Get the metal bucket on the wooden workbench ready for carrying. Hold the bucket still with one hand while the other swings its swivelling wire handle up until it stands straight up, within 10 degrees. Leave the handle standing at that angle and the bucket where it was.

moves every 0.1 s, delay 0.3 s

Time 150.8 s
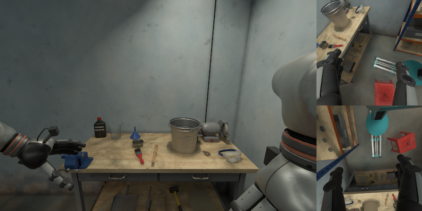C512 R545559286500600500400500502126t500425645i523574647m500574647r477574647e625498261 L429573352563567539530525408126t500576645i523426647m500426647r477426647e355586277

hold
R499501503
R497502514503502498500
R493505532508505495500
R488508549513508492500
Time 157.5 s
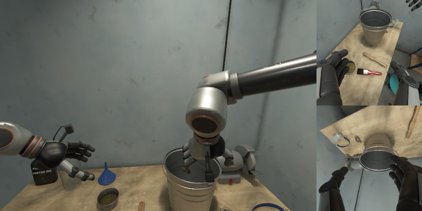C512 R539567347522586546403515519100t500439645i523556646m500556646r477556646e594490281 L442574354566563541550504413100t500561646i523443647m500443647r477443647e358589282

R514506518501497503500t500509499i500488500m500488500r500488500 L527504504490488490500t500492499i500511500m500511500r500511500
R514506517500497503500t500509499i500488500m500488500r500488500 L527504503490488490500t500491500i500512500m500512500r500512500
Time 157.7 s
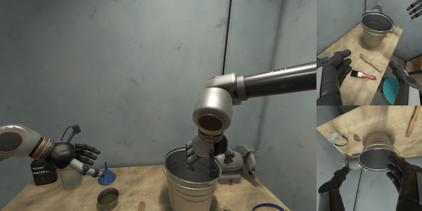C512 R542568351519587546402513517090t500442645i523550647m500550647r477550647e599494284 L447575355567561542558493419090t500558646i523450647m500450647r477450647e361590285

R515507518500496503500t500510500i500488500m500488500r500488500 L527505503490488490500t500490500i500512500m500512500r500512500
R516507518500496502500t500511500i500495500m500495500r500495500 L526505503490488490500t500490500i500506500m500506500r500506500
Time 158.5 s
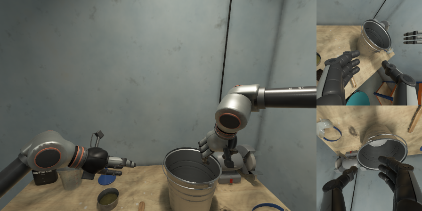C512 R555574366507587548400504507049t500463645i523530647m500530647r477530647e615508288 L471579359568554549573451453051t500539645i523470647m500470647r477470647e372595296

R516509515501496503500t500512498i500495499m500495499r500495499 L524508501490488489500t500492499i500502500m500502500r500502500
R516510515500497503500t500502500i500501500m500501500r500501500 L524508501490488490500t500501501i500496501m500496501r500496501
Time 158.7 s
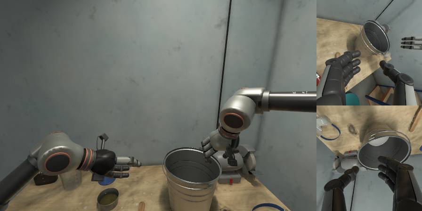C512 R558577370504588548400502504044t500466645i523528646m500528646r477528646e618513289 L477581359568553551573442464045t500534645i523472646m500472646r477472646e376597298

R516511515500497503500t500501500 L523509501490488490500
R515511515501497503500 L522510501490488490500
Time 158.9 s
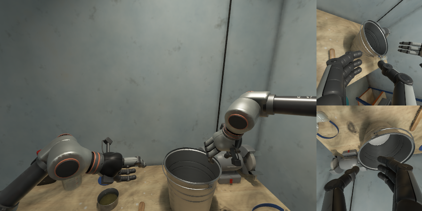C512 R562579374500588548400500501044t500467645i523528646m500528646r477528646e621516289 L482583359567552553571434475038t500530644i523474646m500474646r477474646e380599301

R515511514500497503500 L521510501490488490500i500499500m500499500r500499500
R515511513500497503500 L520510501490488490500
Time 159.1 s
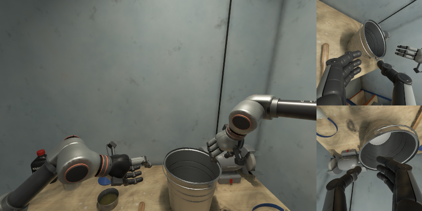C512 R566581377497588548400497499037t500472644i523526646m500526646r477526646e624519290 L487584360566551555567427487038t500529644i523473646m500473646r477473646e384602303

R515513513501497503500 L519512500490488490500
R513514513501497503500 L518513500490488490500
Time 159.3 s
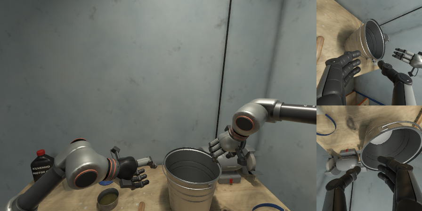C512 R569583380494588548400495497041t500470644i523528646m500528646r477528646e626523290 L492587360565550557562421499041t500530645i523471647m500471647r477471647e389605304

R512514512500497503500 L517512501490488491500
R510512510500497502500 L514512501492490492500
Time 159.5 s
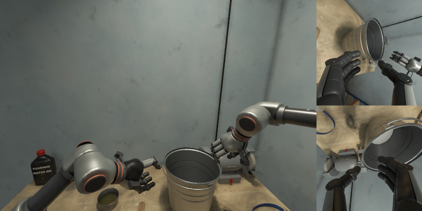C512 R572586383491588548400493494041t500470644i523529646m500529646r477529646e628526290 L497589360564550559555417511041t500530645i523471646m500471646r477471646e394607306

R507511507500497502500 L511510501493492493500
R504508504 L507508500495494495500
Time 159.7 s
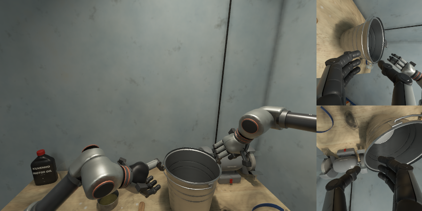C512 R575589386488587547401491492041t500470644i523529646m500529646r477529646e629530291 L501592360562550561547415522041t500530645i523471646m500471646r477471646e398611306

R503505503501499501500 L504505500496495496500
R501503502 L502502500
